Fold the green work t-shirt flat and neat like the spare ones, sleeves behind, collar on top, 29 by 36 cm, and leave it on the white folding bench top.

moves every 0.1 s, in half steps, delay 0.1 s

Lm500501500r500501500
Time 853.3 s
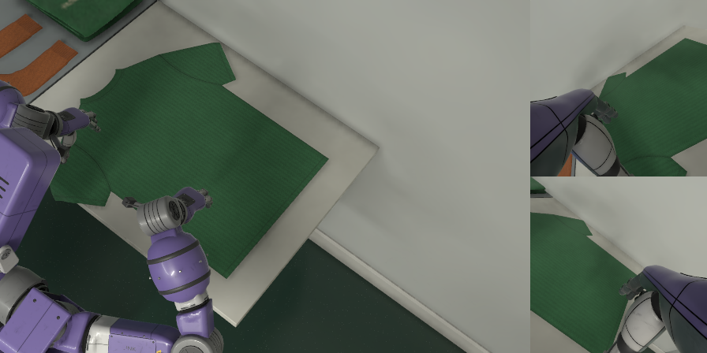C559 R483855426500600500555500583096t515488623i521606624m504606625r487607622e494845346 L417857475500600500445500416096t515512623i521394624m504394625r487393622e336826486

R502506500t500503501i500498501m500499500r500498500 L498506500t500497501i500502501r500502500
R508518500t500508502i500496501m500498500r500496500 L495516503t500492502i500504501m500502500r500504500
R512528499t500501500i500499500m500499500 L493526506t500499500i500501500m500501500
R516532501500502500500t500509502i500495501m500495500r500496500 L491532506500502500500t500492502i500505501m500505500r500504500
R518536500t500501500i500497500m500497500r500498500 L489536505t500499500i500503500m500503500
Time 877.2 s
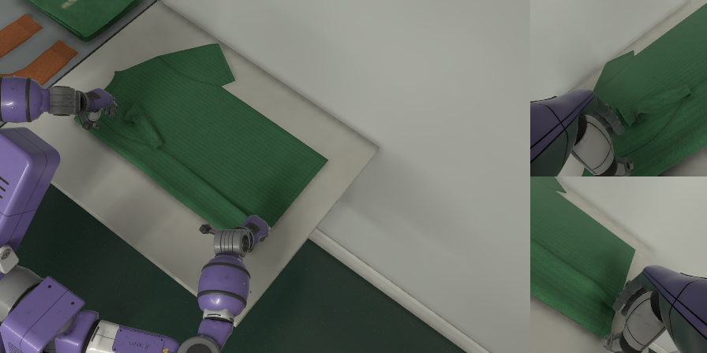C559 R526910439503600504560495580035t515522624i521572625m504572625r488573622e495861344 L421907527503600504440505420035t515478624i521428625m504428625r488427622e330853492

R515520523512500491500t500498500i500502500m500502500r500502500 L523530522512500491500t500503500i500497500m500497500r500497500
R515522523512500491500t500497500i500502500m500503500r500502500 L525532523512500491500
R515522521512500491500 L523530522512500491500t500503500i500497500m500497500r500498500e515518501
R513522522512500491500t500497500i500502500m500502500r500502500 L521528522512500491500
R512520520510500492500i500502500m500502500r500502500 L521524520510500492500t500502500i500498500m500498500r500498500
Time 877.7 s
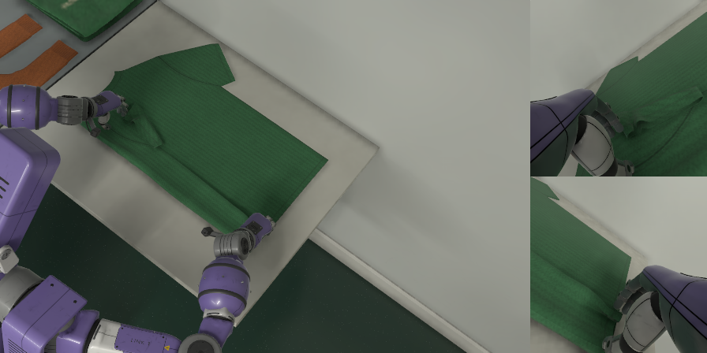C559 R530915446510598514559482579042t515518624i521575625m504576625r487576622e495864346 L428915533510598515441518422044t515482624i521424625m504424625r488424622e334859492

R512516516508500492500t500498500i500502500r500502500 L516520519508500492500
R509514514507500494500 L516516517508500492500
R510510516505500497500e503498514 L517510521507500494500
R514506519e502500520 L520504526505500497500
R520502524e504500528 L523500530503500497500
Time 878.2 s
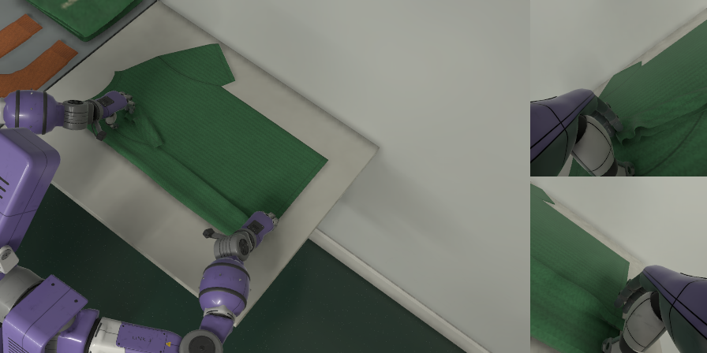C559 R533919450515597521558474577046t515516624i521577625m504577625r487578622e496866348 L432919539516596521442527423046t514484624i521423625m504422625r488422622e338863492

R520504524e505502532 L525498529503500497500t501500500
R520502524e504502530 L527500529503500497500
R520500524e502504530 L529496529505500497500
R520500526e501508531 L528498527505500497500
R520500526e501506531 L528496525505500495500
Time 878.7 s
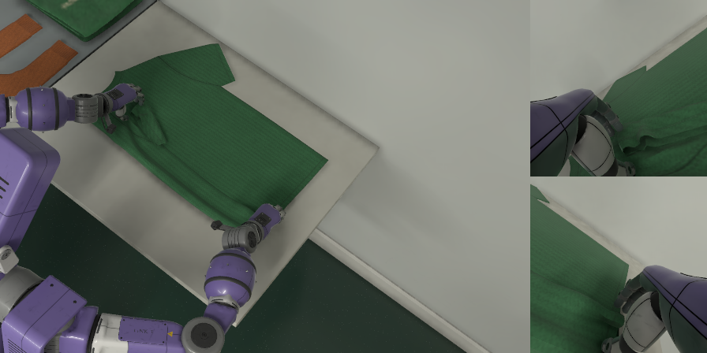C559 R538919456515597521558475577047t515516624i521577625m504577625r487578622e496866355 L439919546518595524442530424047t515484624i521423625m504422625r488422622e345864492

R520502524 L528496525505500495500
R519500522 L527494523507500494500
R512500516 L517496513
L507498505
hold
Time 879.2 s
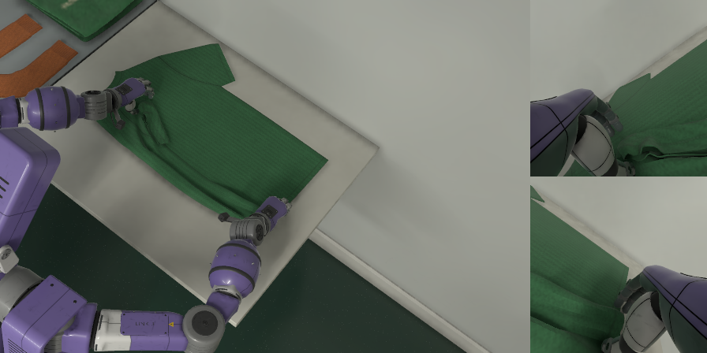C559 R541919462515597521558475577047t515516624i521577625m504577625r487578622e496867363 L445918551521594528443535425047t515484624i521423625m504422625r488422622e353866491

hold
hold
R500502498 L500504498
R497502495 L497506497498500502500
R494502489 L492506493497500503500
R489502486 L490504492495500503500
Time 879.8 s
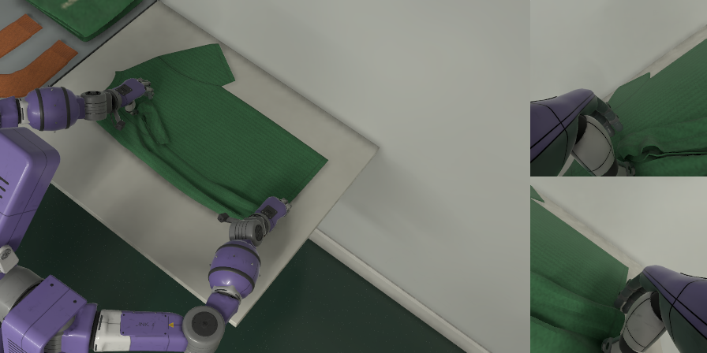C559 R541919461515597521558474577046t515516624i521577625m504577625r487578622e496867362 L445918551521594528443534425046t515484624i521423625m504422625r488422622e353866491

R486500481 L487504488495500503500
R483500477 L486504485497500503500
R482502475 L484502481497500503500
R480502476 L482502481497500503500t499502500
R480500476 L482502481495500503500t499502501
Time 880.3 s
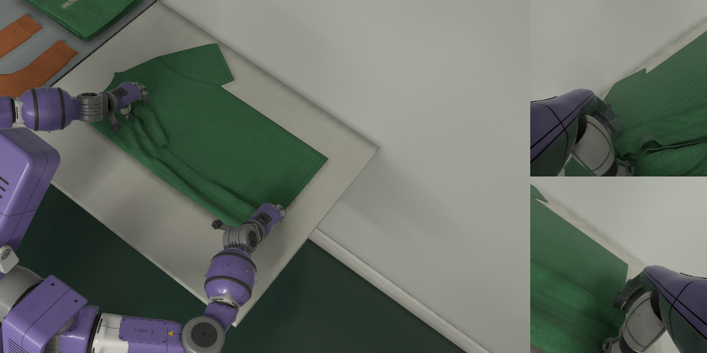C559 R537919456515597521558474577046t515517624i521577625m504577625r487578622e496867356 L441919547518595524443530424045t516483624i521423625m504422625r488422622e349865491

R482500475t500499500 L484502481495500505500t499502501e482488502
R483502477 L484502483t499503501e486488503
R483502479 L484502485497500503500
R486502485t500498500 L487502486
R491500488 L491502488t500503500
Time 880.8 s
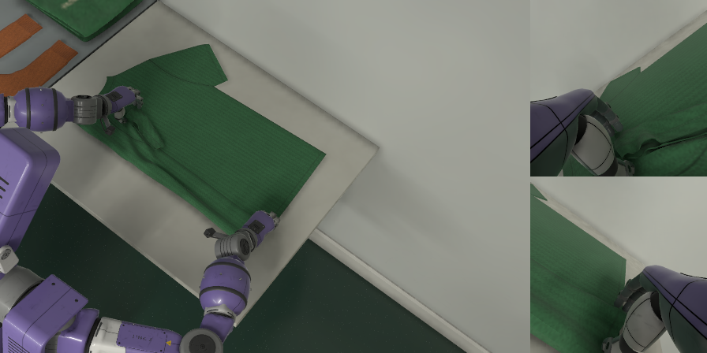C559 R533919450515597521558474577046t515517624i521577625m504577625r487578622e496866349 L437919543516596521442526423046t515483625i521423625m504422625r488422622e344863492

L496502493t500503500
hold
hold
hold
L500500502493500506500
L502500502488500511500t500500499i500502500m500502500r500502500
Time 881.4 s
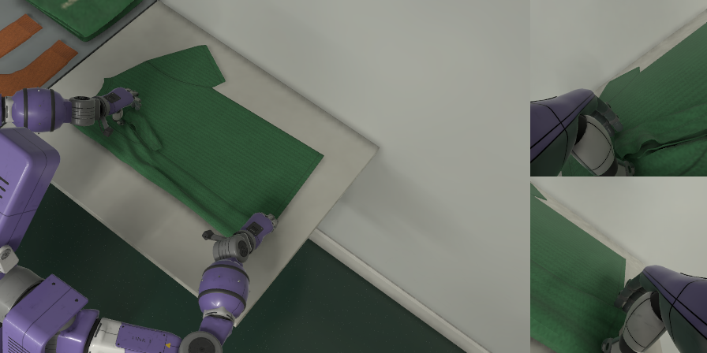C559 R532919449515597521558474577046t515516624i521577625m504577625r487578622e495866347 L436919541515597520442526423046t515484625i521423625m504422625r488422622e343863492

L506500501485500514500t501496499m500501500r500505500
L506502499483500514500t501488499i500505500m500502500
L504500499484500512500t502479496i500510499m500505499r500504500
L504500499486500509500t502472492i500515497m500509498r500503500
L502502498491500506500t502478493i500514497m500510498r500505500
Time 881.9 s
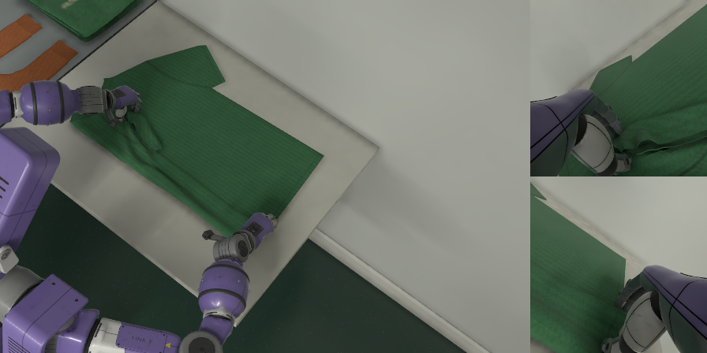C559 R532919449515597521558474577046t515516624i521577625m504577625r487578622e495866347 L436920541505600506440508420023t516467622i521431624m504427624r488428622e349861492

L500500498495500503500t501489497i500509498m500508499r500506500
L497500497t500499501m500505500r500507500
Lt499501502i500504500r500506500
L497502497t499502502i500503500m500502501r500505500
Lt500499500i500504499m500503500r500504500
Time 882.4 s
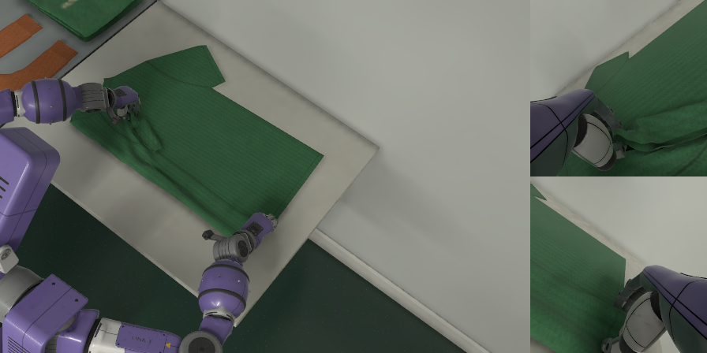C559 R532919449515597521558474577046t515516624i521577625m504577625r487578622e495866347 L436920540503600503440504420002t517456620i521440623m504437623r488437622e351860491

L497500497t500498500i500503499r500503500
L497500497t500496499i499504499m500503500r500502500
Rt499498501 L497500497t501492497i499507498m500503499r500502500
Lt501488495i499510497m501504499r500502500
Rt499499500 L498500498t502484493i500513496m501505499r500502500
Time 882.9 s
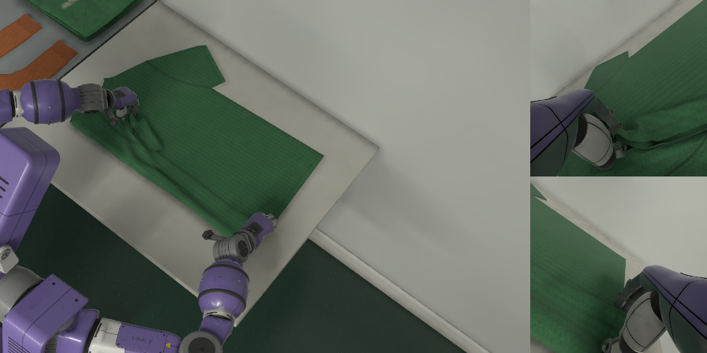C559 R532919449515597521558474577047t515516625i521577625m504577625r487578622e495866347 L436920539503600503440504420000t516455620i520441624m504442623r488441622e350860492

L497500497t502483492m500504499
L497500497t503482491i499515494m500505498r500502500
L497500497t503482491i499516494m500504499r500502500
Rt500499500 Lr500502500
L500500498i499517494r500502500
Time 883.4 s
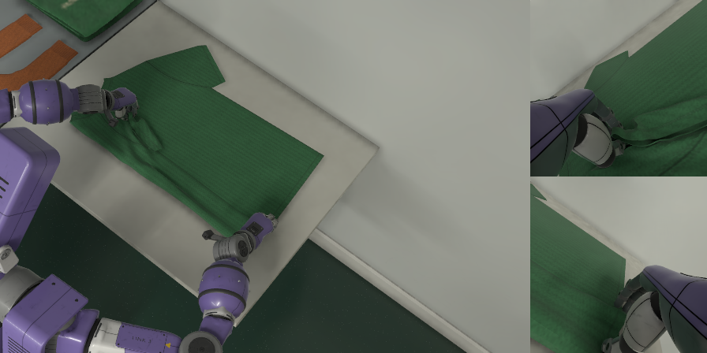C559 R532919449515597521558474577047t515516624i521577625m504577625r487578622e495866347 L435920539503600503440504420000t515453620i522441625m504447622r488444622e349860492

Lt503483491m500503499r500502500
Lt504482491i498518493
Lt504482491m500504499r500501500
Lr500501500
Lt504482491
L500498500i497518493r500501500
L502486498e500482500
L502470498t504482491m500504498e502476502
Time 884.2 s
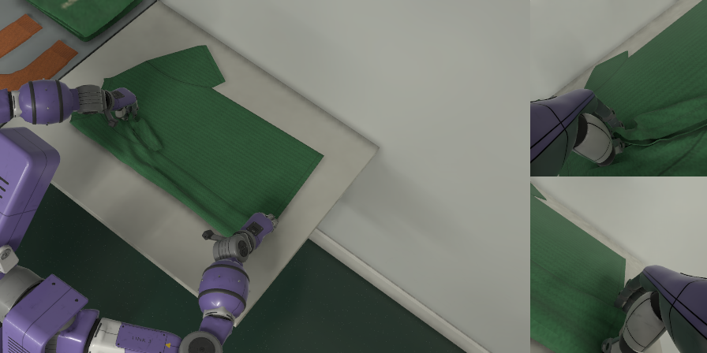C559 R532919449515597521558474577047t515516624i521577625m504577625r487578622e495866347 L435920538503600503440504420000t514451620i523441625m504447623r488447622e349860492

L501456496500498502500t504481490i498519492r500501500
L499452494498498502500m501505498
L498448490
L495448489498498500500
L495444485
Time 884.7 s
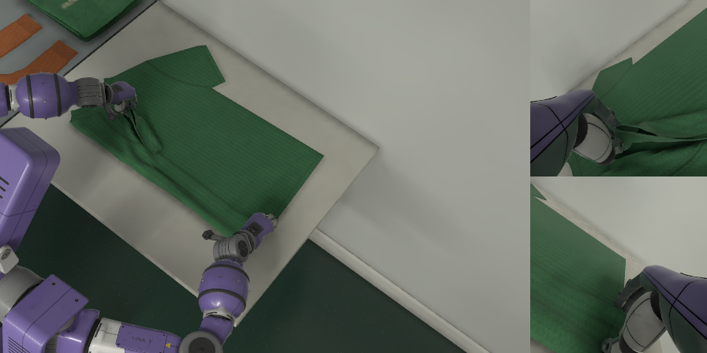C559 R532919449515597521558474577047t515516624i521577625m504577625r487578622e495866347 L435910537502600502440503420000t514451620i522442626m504448623r488448622e348854492

L492444481
L489446476498498502500
L488448472
L485450468e481468496
L482454465498498500500e479468496
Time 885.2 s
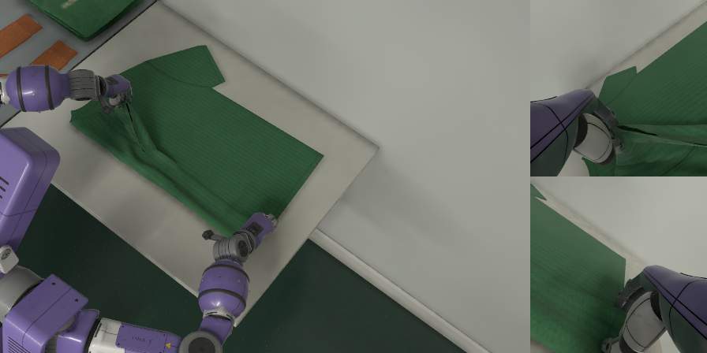C559 R532919449515597521558474577047t515516624i521577625m504577625r487578622e495866347 L433896532501600502442502419000t514451620i522442626m505448623r488448622e344847492

R498502500 L479456462
L477464458498498500500
R500500500t500499500 L478464456500498500500
L476472454498498502500
L474476455498498502500
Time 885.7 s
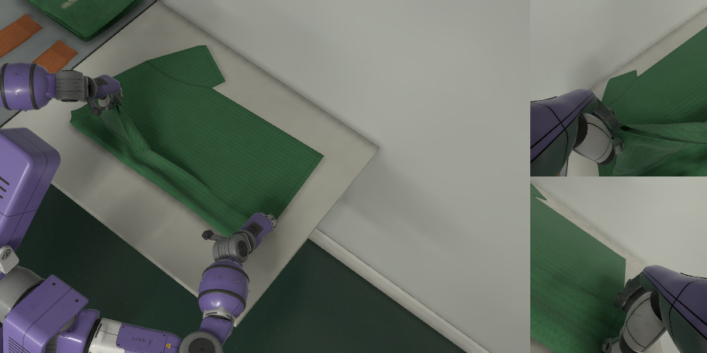C559 R532919449515597521558474577046t515516624i521577625m504577625r487578622e495866347 L427885521501600501443502418000t514451620i522442626m505448623r488448622e337841491

L474480455
L476482454e478482494
L477486458498498500500
Rt501499500 L477492462
L480494465
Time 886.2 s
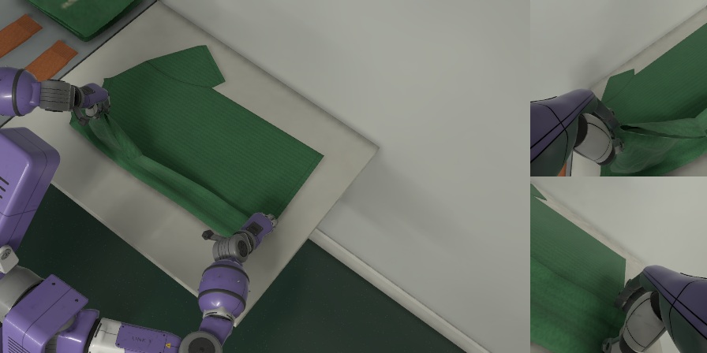C559 R532919449515597521558474577046t515516624i521577625m504577625r487578622e495866347 L421880510501600501444501417000t514451620i522442626m505448623r488448622e331837490

L489496478498500502500
L496498493
hold
hold
hold
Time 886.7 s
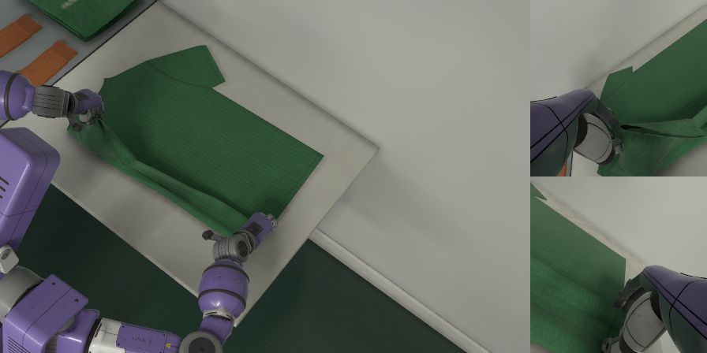C559 R532919449515597521558474577046t515516624i521577625m504577625r487578622e495866347 L418879505500600500445500417000t514451620i522442626m505448623r488448622e329837489

hold
hold
Rt500498500
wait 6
Rt500499501
hold
hold
hold
Rt500499500
hold
hold
L516502525
Rt500498499 L531506549498500500500
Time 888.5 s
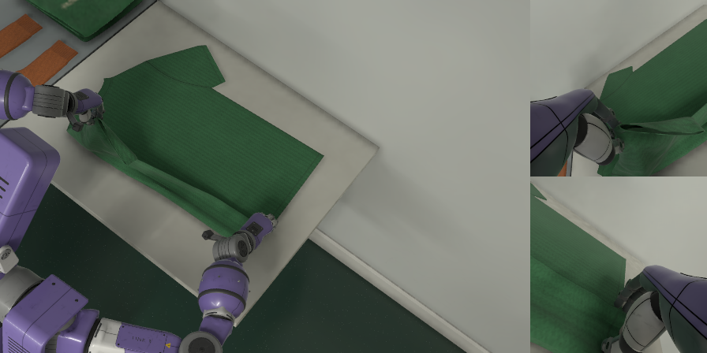C559 R532919449515597521558474577046t515516625i521577625m504577625r487578622e495866347 L418879505500600500445500417000t514451620i522442626m505448623r488448622e329837489

L538512561e538504504
L538516561498500500500
L536522560498500502500
L536528560497500503500
L535532556
